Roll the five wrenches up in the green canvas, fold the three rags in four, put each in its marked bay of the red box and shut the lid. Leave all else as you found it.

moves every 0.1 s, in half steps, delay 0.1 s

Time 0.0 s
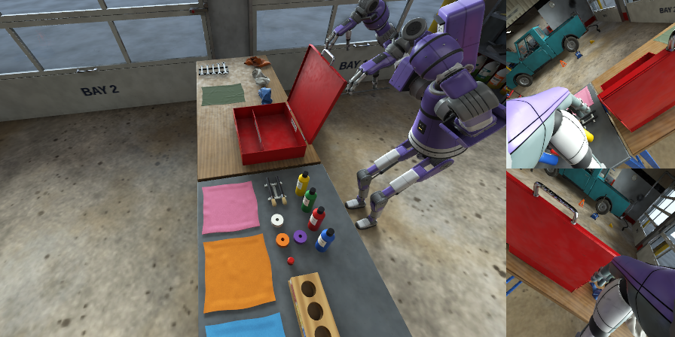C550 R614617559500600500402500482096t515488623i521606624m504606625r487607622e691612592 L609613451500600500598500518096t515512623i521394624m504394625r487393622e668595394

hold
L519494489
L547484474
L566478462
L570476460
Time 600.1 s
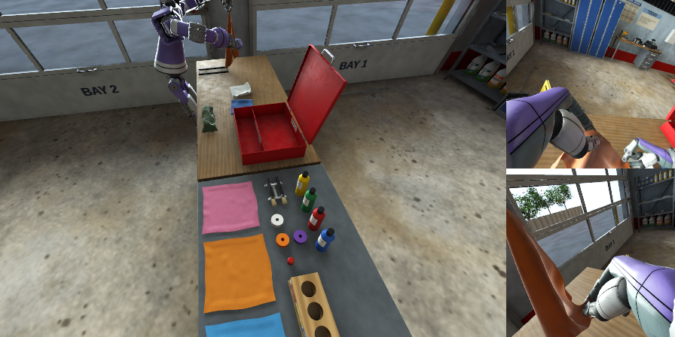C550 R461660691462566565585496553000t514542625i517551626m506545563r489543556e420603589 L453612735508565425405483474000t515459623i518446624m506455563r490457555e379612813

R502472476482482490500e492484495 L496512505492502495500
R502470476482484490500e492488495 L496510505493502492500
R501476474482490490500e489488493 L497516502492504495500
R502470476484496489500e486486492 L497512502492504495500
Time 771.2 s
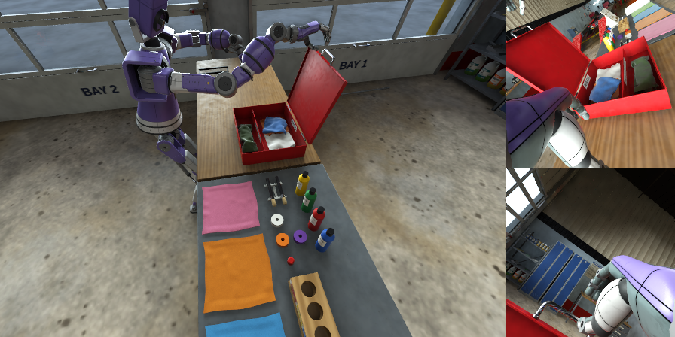C550 R574590507572569513568427513036t515521624i521572625m504572625r487573622e468614462 L488668589506600492435510576053t515499625i515406625m506457575r490460566e400624633

hold
hold
hold
hold
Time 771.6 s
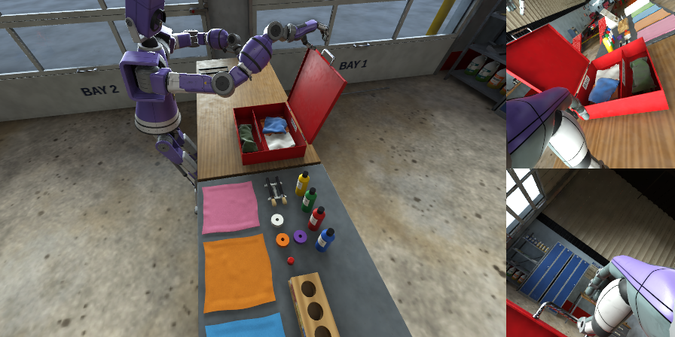C550 R572589507572568513567427513036t515521624i521572625m504572625r487573622e468614462 L487668588507599492435510576053t515500625i515406625m506457575r490460566e399624633

hold
hold
hold
hold
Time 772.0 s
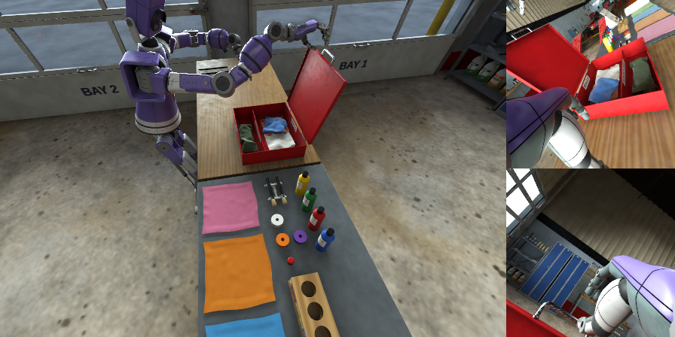C550 R572589507572568513567427513036t515521624i521572625m504572625r487573622e468614462 L487667588507599492435510576053t515500625i515406625m506457575r490460566e399624633

R509508504t500502500i500499500r500498500
R519514508t501508499i500496500m500498500r500497500
R523518512t500501500i500499500m500500501
R522518510t501509498i500495499m500497499r500497500
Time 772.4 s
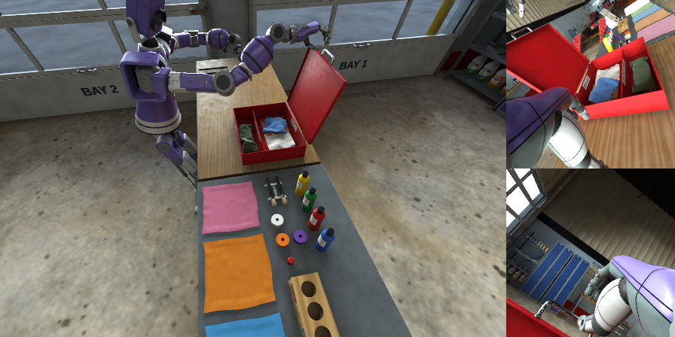C550 R575591508572568513567427513030t515526624i521570625m504571625r487571622e468614464 L487668588507599492435510576053t515500625i515406625m506457575r490460566e400624633

R522520510t500500501i500498500m500498500
R522518510t500502500m500499500r500497500
R522518510t501511497i499494498m500496499
R522518510t499500500i500498500m500497500
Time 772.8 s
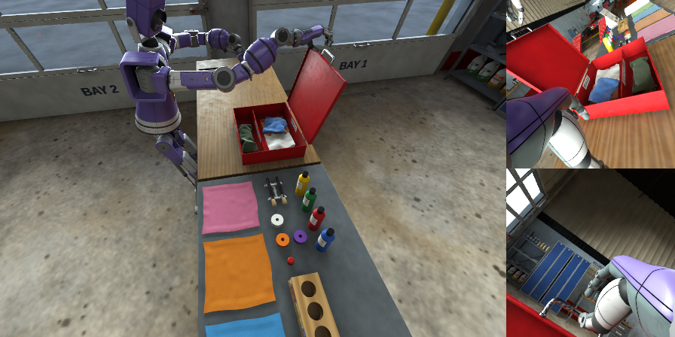C550 R580595510572568513567427513026t515528624i521568625m504570625r488568622e468612469 L487668588507599492435510576053t515499625i515406625m506457575r490460566e400624633

R520518506t500506499i500497500m500498500
R516516504t499493502i500503502m500500501
R515516502i500501500
R515514502i500501500
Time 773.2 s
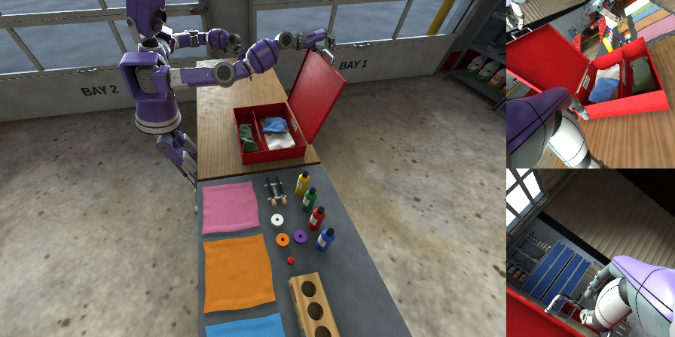C550 R584599512572568513567427513018t515533623i521565625m504567625r488567622e468608474 L487668588507599492435510576053t515499625i515406625m506457575r490460566e400624633

R518514503t500498500m500499500
R515516502
R508508502
hold
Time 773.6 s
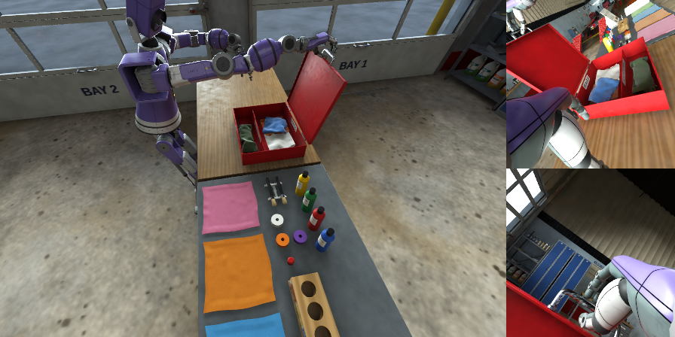C550 R587603512572568513567427513024t515527624i521566625m504566625r488567622e467602480 L487668588507599492435510576053t515500625i515406625m506457575r490460566e400624633

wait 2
Rt500501500r500498500
Rt501507498i500497499m500498499
Rt500502500i500499500m500498500r500498500
Rt500505499i500498500
